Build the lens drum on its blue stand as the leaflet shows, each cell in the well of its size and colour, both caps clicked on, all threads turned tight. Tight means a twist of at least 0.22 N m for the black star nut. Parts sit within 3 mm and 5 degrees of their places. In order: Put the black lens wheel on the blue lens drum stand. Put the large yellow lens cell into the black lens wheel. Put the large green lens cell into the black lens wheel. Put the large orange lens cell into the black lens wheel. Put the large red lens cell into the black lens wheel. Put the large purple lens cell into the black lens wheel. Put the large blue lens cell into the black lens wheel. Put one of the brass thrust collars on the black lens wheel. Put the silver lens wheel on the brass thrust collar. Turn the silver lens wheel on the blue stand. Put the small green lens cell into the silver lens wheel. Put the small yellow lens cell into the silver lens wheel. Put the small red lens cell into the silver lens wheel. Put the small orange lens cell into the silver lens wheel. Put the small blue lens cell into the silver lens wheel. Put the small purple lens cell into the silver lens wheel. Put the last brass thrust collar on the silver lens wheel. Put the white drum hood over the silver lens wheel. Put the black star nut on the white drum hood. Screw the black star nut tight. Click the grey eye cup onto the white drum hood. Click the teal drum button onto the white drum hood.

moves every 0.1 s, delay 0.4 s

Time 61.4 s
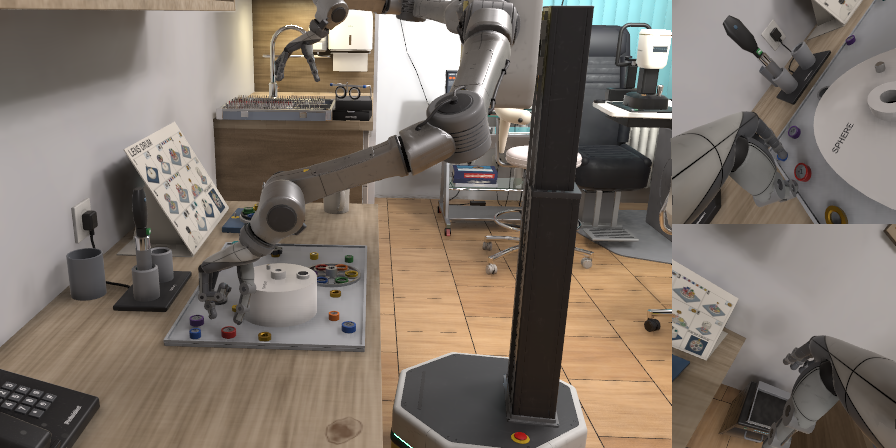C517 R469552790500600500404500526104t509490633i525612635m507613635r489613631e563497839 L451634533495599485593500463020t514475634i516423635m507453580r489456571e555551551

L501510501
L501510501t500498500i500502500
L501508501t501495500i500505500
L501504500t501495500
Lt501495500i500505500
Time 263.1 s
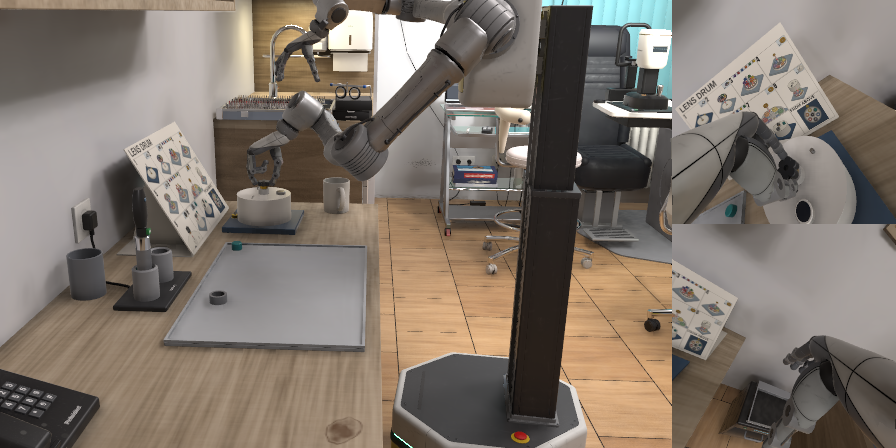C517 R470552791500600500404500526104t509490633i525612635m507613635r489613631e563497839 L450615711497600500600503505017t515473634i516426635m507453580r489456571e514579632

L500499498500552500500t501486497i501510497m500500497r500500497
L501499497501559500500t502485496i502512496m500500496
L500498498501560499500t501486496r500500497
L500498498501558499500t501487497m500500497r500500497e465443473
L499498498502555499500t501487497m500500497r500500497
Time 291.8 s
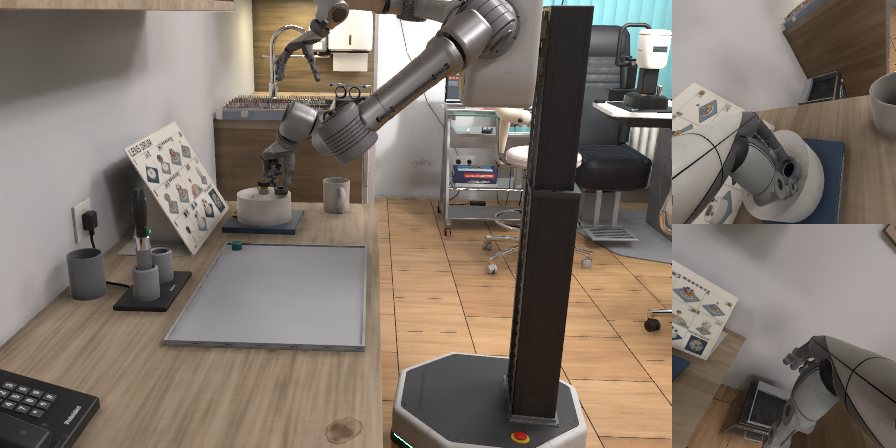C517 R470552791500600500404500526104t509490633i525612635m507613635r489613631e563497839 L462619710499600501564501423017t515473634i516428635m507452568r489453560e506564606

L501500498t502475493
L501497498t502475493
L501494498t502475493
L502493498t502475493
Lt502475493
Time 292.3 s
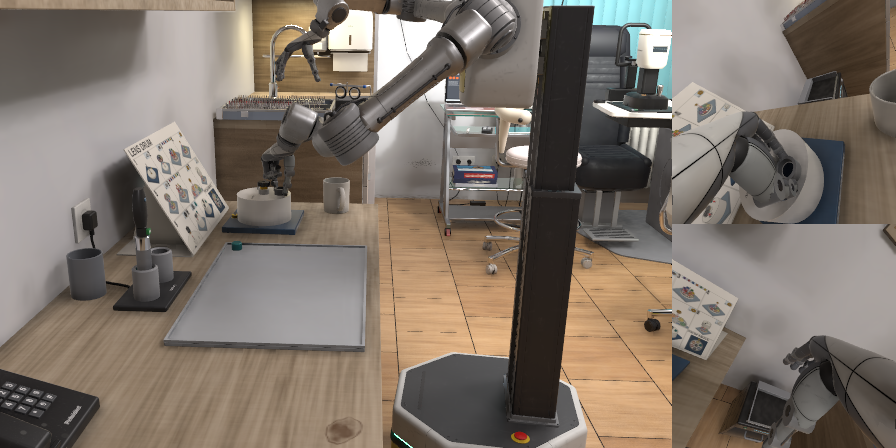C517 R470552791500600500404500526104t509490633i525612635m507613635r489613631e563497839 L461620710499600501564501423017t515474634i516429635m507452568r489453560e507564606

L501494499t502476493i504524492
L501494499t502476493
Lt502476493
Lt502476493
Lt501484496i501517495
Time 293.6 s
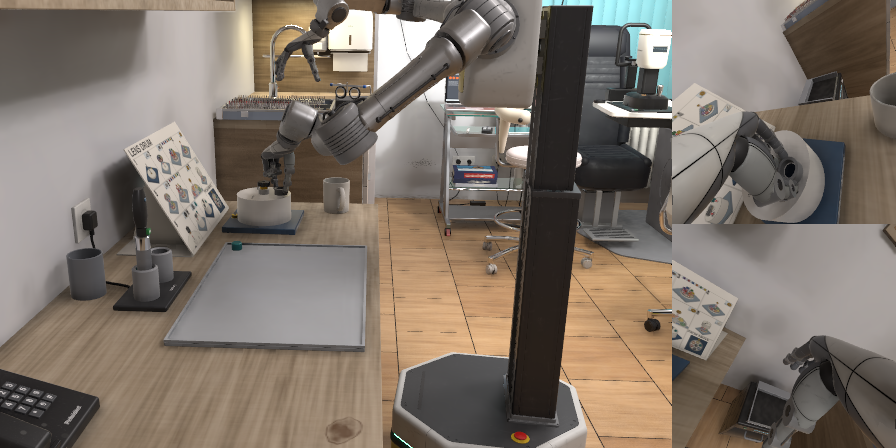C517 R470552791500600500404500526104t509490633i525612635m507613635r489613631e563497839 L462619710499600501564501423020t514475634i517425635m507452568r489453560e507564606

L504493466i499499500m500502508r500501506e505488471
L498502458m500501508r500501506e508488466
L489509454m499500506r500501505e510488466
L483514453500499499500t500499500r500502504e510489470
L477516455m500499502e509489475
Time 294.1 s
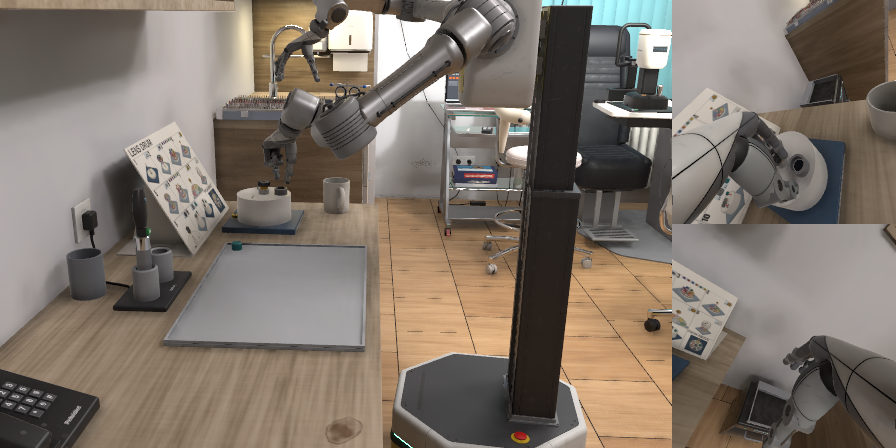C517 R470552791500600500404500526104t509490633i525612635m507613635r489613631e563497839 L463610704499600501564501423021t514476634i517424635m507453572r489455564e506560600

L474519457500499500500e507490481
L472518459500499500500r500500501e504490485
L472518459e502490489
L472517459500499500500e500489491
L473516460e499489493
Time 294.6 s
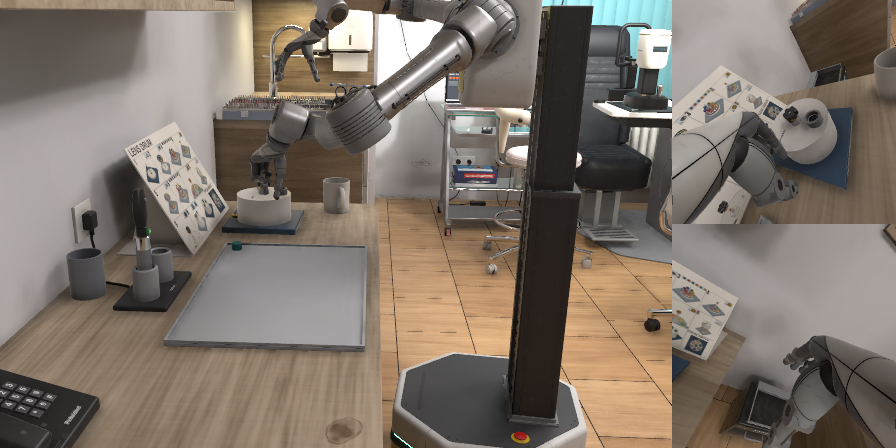C517 R470552791500600500404500526104t509490633i525612635m507613635r489613631e563497839 L456617681500600500564500423021t514475634i517423635m507453579r489457571e512554584

L477516463500499501500e498492496
L482516469
L489517479
L495515488
L499508495
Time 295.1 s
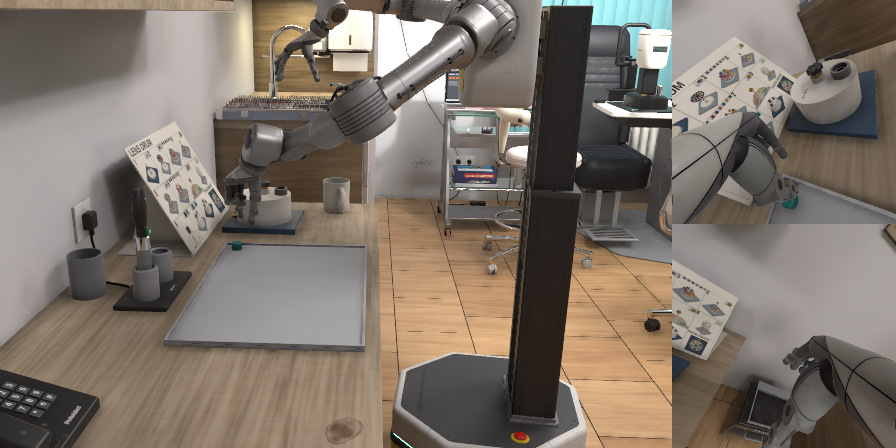C517 R470552791500600500404500526104t509490633i525612635m507613635r489613631e563497839 L444625662501600500565500424021t514475634i517423635m507453580r489457571e514548577

hold
hold
hold
hold
hold
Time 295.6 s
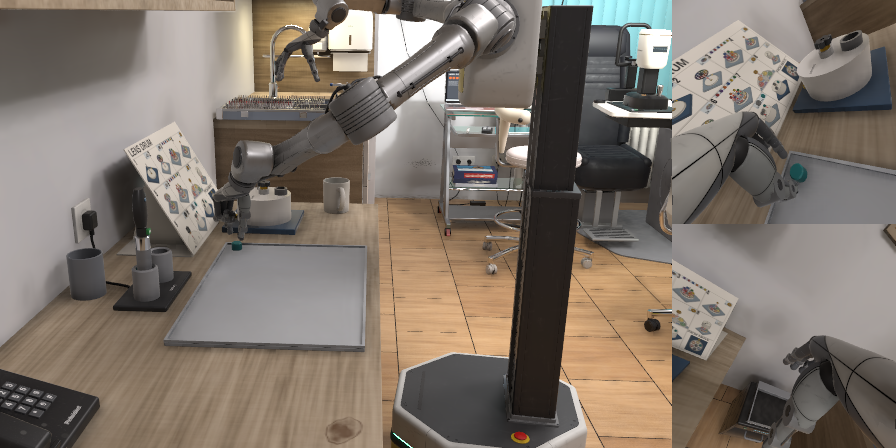C517 R469552791500600500404500526104t509490633i525612635m507613635r489613631e563497839 L438633652500600501566500425021t514475634i517423635m507453580r489457571e514548577

L501499501
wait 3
L501505501
L501510501
L502513501
L501511500t500498500i499502500
L501509500t501495500i500505500
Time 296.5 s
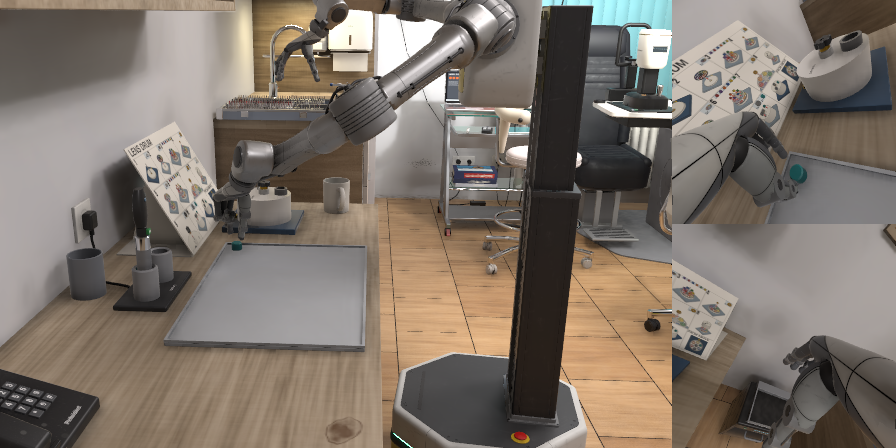C517 R470552791500600500404500526104t509490633i525612635m507613635r489613631e563497839 L438633652500600500566500425021t514475634i517423635m507453580r489457571e514548577

L501505500i500505500
L501502499t501496500i500506500
Lt501496500i500505500
Li500506500
Lt500499500i500503499
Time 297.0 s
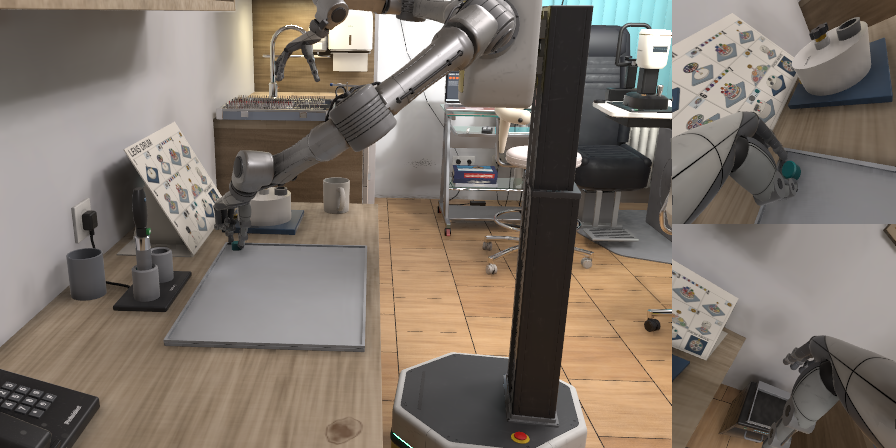C517 R469552791500600500404500526104t509490633i525612635m507613635r489613631e563497839 L438639653500600500566500425016t515472634i516426636m507453580r489457571e514551579

Lt500494498i501508497m500500499r500500498
Lt501488497i502512496m500500496r500500497
L501498500t501485496i502513496r500500497
L502491501t501485496m500500497r500500497
L502481503t501486496i502513496m500500497r500500497
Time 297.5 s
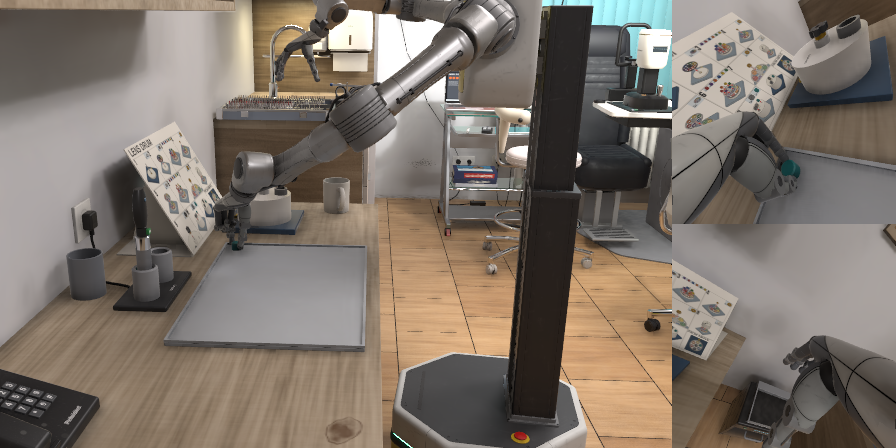C517 R470552791500600500404500526104t509490633i525612635m507613635r489613631e563497839 L438639653500600500566500425012t515470634i516431636m507453580r489457571e514552579

L503473511500499500500t501486496m500500497r500500497
L504468522500498500500t501486496m500500497r500500497
L505468533500494500500t501486496m500500497r500499497
L506470542500490500500t501486496m500500497r500499497
L507473547500486500500t501486496m500500497
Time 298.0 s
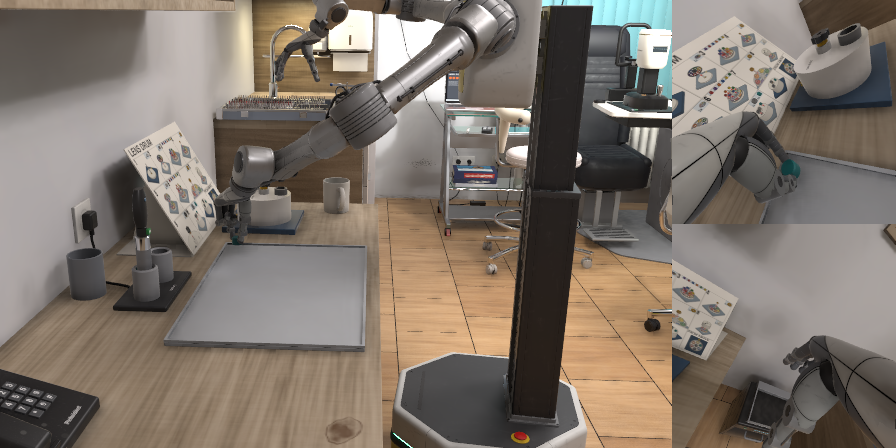C517 R469552791500600500404500526104t509490633i525612635m507613635r489613631e563497839 L439635654500600500566500425010t515469634i517432635m507452575r489457566e514550578

L507474548500483500500t501486496m500500497r500499498e490518532
L508476549500480500500t501486496m500499498
L508477549500479501500t501486496m500499498r500499499
L508478550500479501500t501486496r500498499
L508480550499480500500t501486496
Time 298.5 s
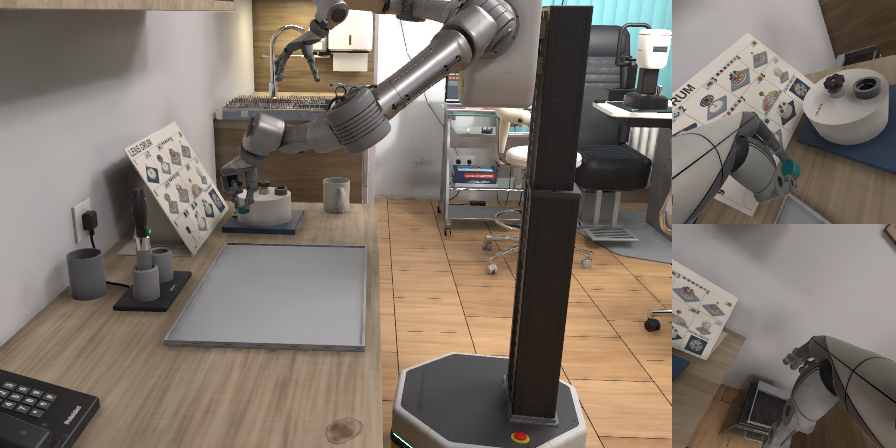C517 R469552791500600500404500526104t509490633i525612635m507613635r489613631e563497839 L440620673500600500577500437010t515468634i517432635m507452570r489456562e512554584

L507481551499481500500t501486496e487508559
L507484550499483501500t501486496e489504559
L507488546500488501500t501486496e492502554
L507495541500493500500t501486496e496501547
L506507531500497500500t501486496e500503536
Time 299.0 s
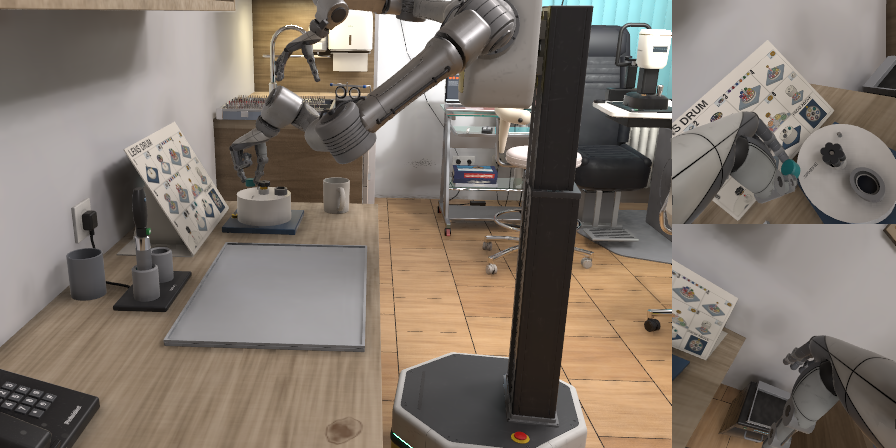C517 R470552791500600500404500526104t509490633i525612635m507613635r489613631e563497839 L443609698500600501595500469010t515468634i517432635m507451567r489453560e506563606

L504517521t501486496e504505525
L502522510t501486496e505507514
L501520504500500501500t501486496
L502513500t501486496
Lt501486496
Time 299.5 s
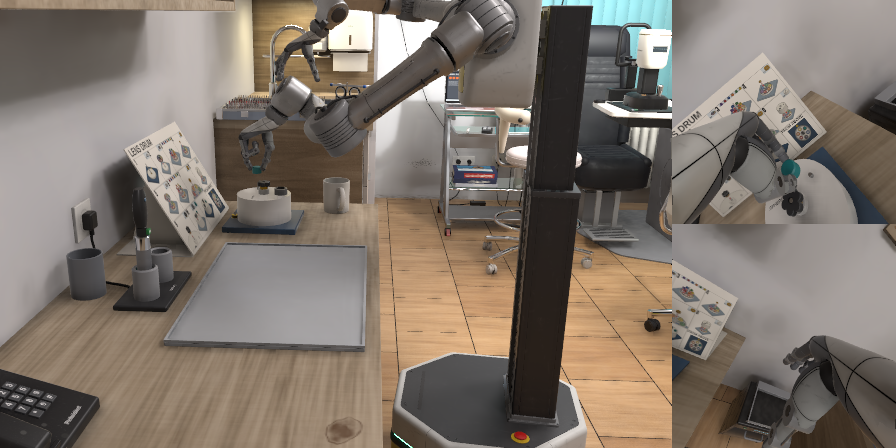C517 R470552791500600500404500526104t509490633i525612635m507613635r489613631e563497839 L444606718500600500599500485010t515468634i517432635m507451567r489453560e502565630

L501500499t501486496
Lt501486496
L501500499t501484495i502516495
L501502498t502480494i503519494
L501505499501500500500t501480493i503520493
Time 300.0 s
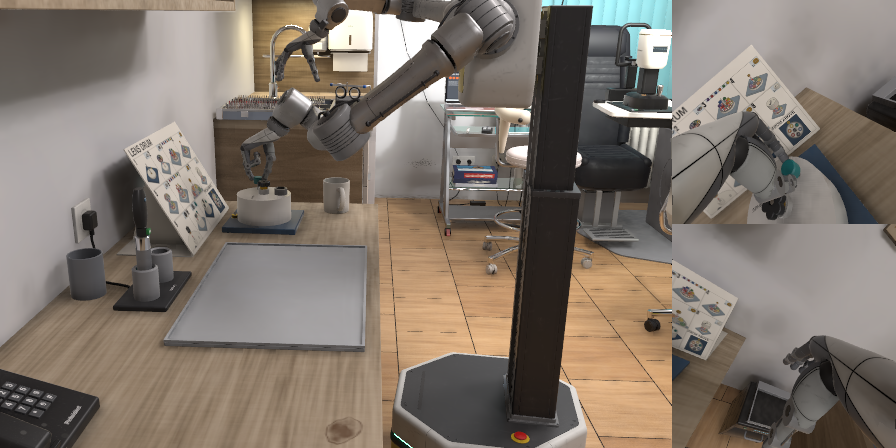C517 R470552791500600500404500526104t509490633i525612635m507613635r489613631e563497839 L445614722499600500599501485010t515468634i517432635m507451567r489453560e504568634

L501506499t501480493
L501506499t501480493
L501505499t501480494
L501504499t501480494
L501504499t501480494
L501505499t501480494
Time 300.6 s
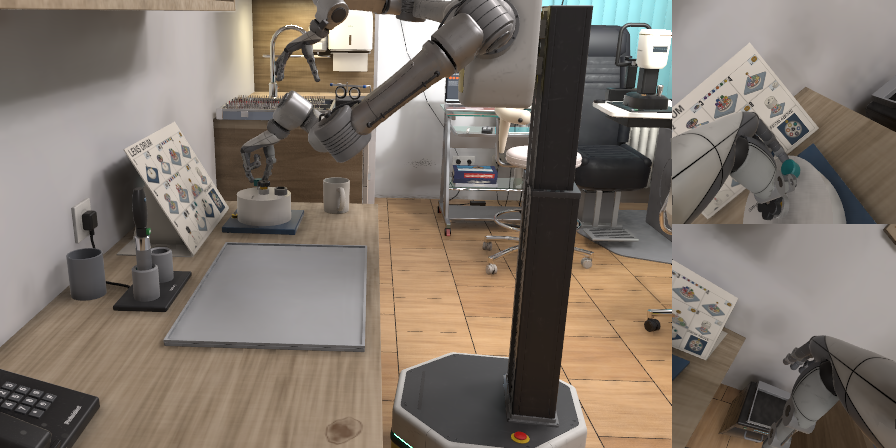C517 R470552791500600500404500526104t509490633i525612635m507613635r489613631e563497839 L445616722499600501599501485010t516468634i516432635m507451567r489453560e505569634

L501505499t501480494
L501506499t501480493
L501508499t501480493
L501509499t501480493
Lt501480494
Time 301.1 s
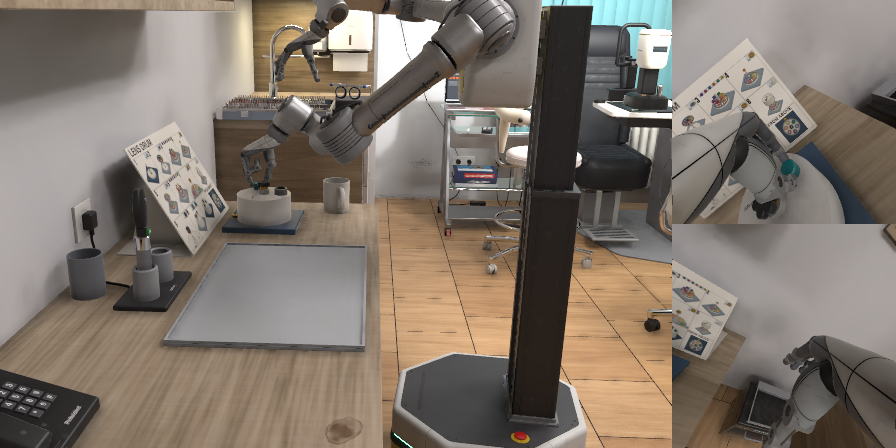C517 R470552791500600500404500526104t509490633i525612635m507613635r489613631e563497839 L445619722499600501599501485010t516468634i516432635m507451567r489453560e506570634

Lt501480494
L501504499t501480494
L502501499t501480494
L502498500t501480494
L502497500t501479494
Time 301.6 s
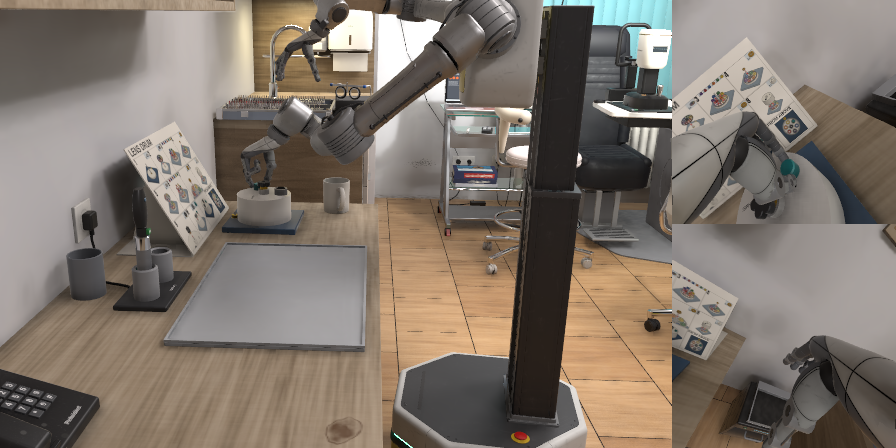C517 R470552791500600500404500526104t509490633i525612635m507613635r489613631e563497839 L445620722499600501599502485010t516468633i517433635m507451567r489453560e506570635

L502496499t501479494
L502495499t501479494
Lt501480493
Lt501480493
Lt501480493
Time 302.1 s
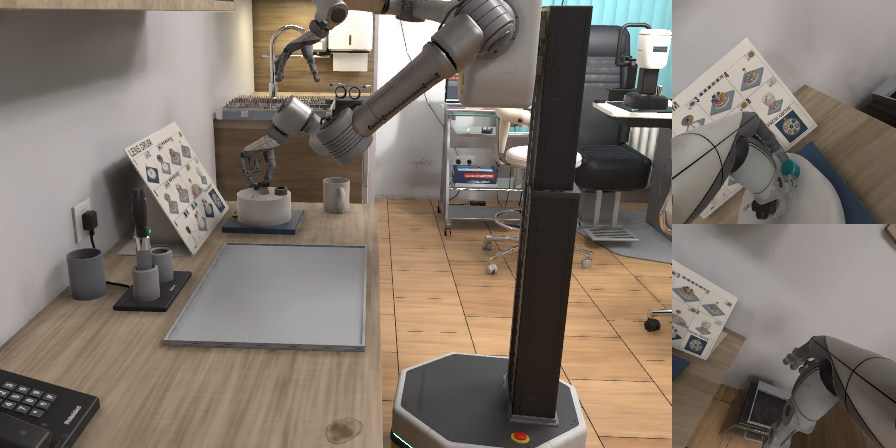C517 R469552791500600500404500526104t509490633i525612635m507613635r489613631e563497839 L445619722499600501599501485010t515468633i517433635m507451567r489453560e506570634

L501496500t501480494
Lt501485495i503516495
L501497500t500495499i501505499
L501499499t500500499i500499500
Lt500501500
L501499499i500499500
L501496499
L501491499t500501500i500499500e495494501
L501484499500501500500t499504500i500495500m500501502r500501502
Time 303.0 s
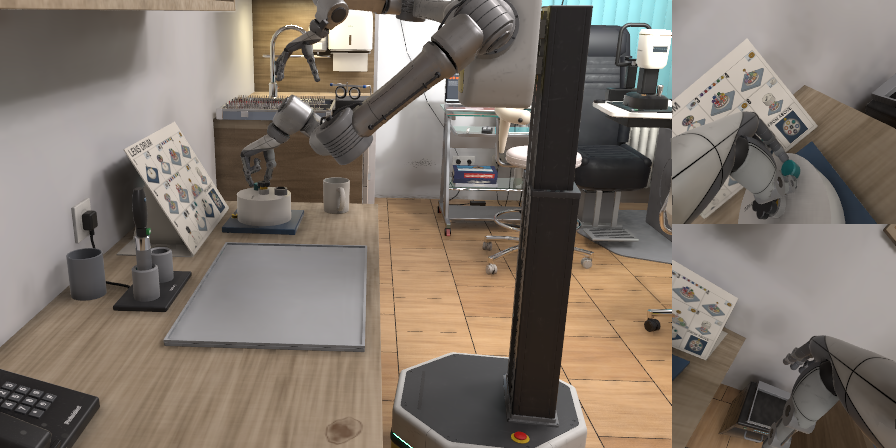C517 R470552791500600500404500526104t509490633i525612635m507613635r489613631e563497839 L445619722499600501599501485012t515470634i516430636m507451567r489453560e506570634

L501477498500503500500t499508500i500491500m500501506r500502505
L504472493500506500500t498511500i500489500m499500507r500501506
L507468488500509500500t498511500i500489500m499500507r500501506
L512469480500511500500t498511500i500489500m500500506r500501505
L516471473500512500500t498511500i500489500m500501505r500502504e494487464
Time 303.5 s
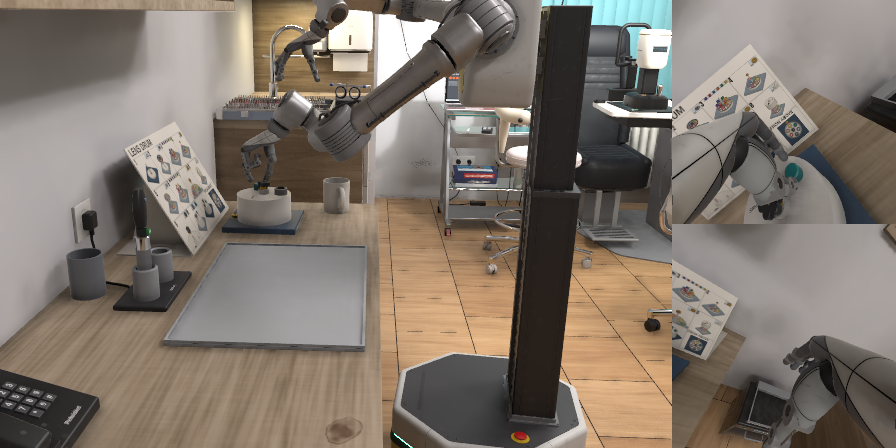C517 R470552791500600500404500526104t509490633i525612635m507613635r489613631e563497839 L445615722499600501599501484015t515471634i516428636m507452568r489453561e504568634

L519476466500512499500t498511500i500489500r500501503
L521480464500512499500t498511500i500490500
L521486464500512499500t498511500i500490500m500500501
L519490467499512499500t498511500i500490500
L516494473499511499500t498510499i500490499
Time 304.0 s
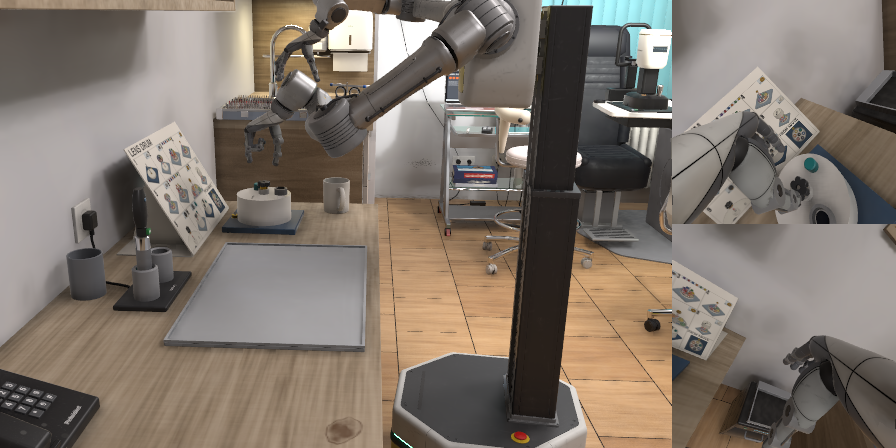C517 R470552791500600500404500526104t509490633i525612635m507613635r489613631e563497839 L450599713498600501594502467043t512490634i516408636m507453579r489456570e502563621

L512497480500509499500t499507499i500493499
L507499488500505499500i500496499
hold
hold
hold
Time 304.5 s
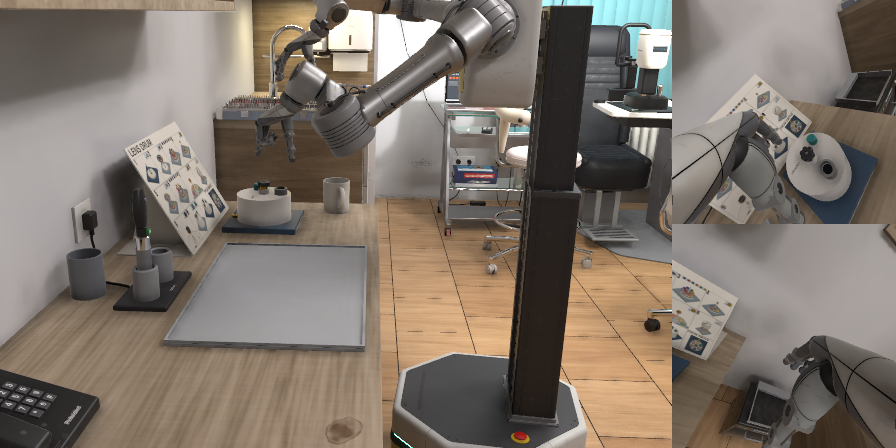C517 R470552791500600500404500526104t509490633i525612635m507613635r489613631e563497839 L460594698498600501586502449069t509507634i516390635m507453580r489456571e505559601

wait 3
L501500498
hold
hold
L500499499
hold
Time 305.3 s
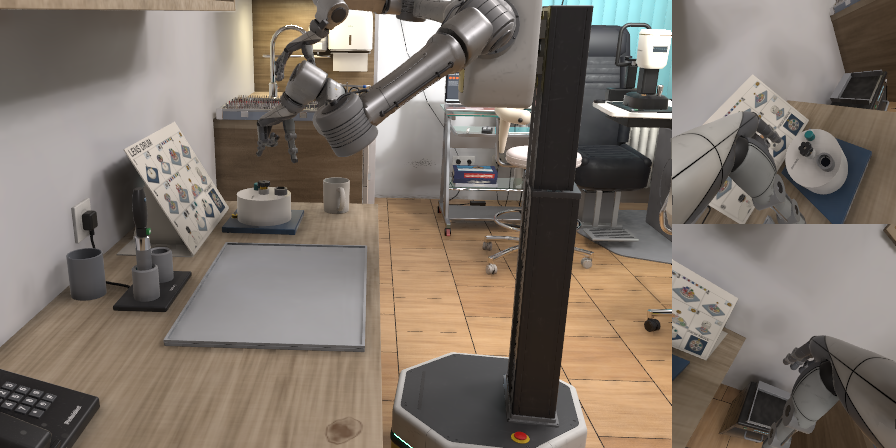C517 R470552791500600500404500526104t509490633i525612635m507613635r489613631e563497839 L461594696499600501584501446073t509510633i516388634m507453580r489456571e506558597

hold
hold
hold
hold
hold
hold
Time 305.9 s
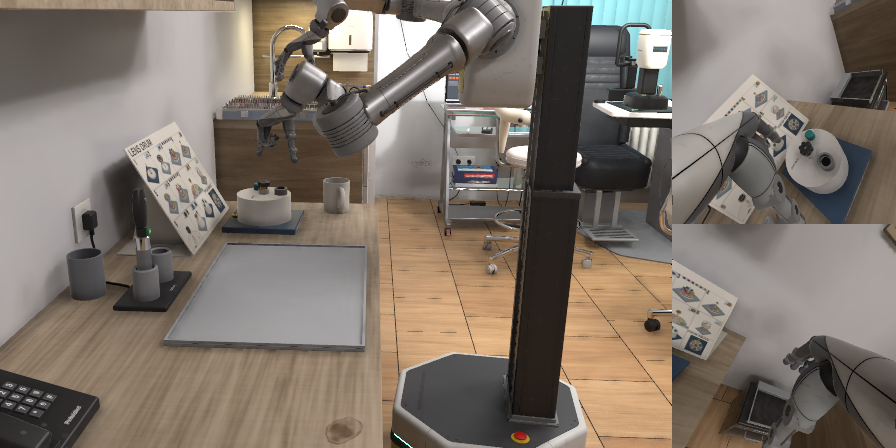C517 R470552791500600500404500526104t509490633i525612635m507613635r489613631e563497839 L461594696499600501584501446073t509510633i516388634m507453580r489456571e507558597

hold
hold
hold
hold
hold
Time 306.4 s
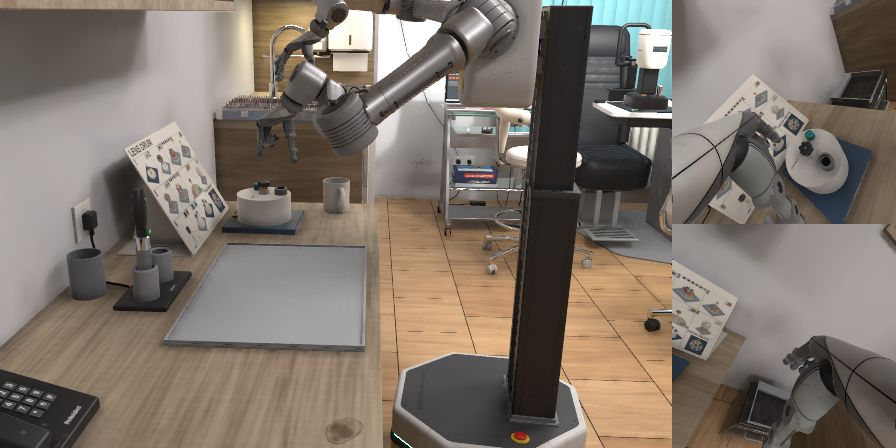C517 R470552791500600500404500526104t509490633i525612635m507613635r489613631e563497839 L461594696499600501584501446073t509510633i516388634m507453580r489456571e507558597

done
